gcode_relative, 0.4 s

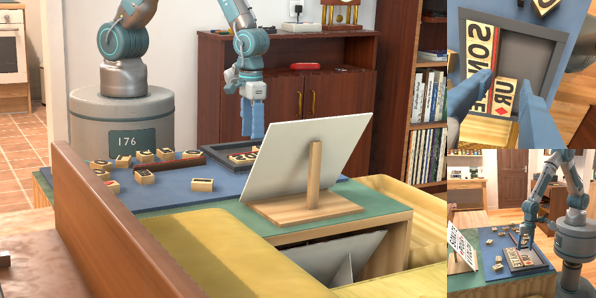R 449 272 77, 0 0 -100, -100 -4 0, 53. Base. Camera 2029 -357 515, -91 32 -28, 33 95 2

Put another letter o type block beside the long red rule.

G91 G1 X-8.1 Y-88.9 Z3.2 A0.2 B0.0 C-20.5 S45.9
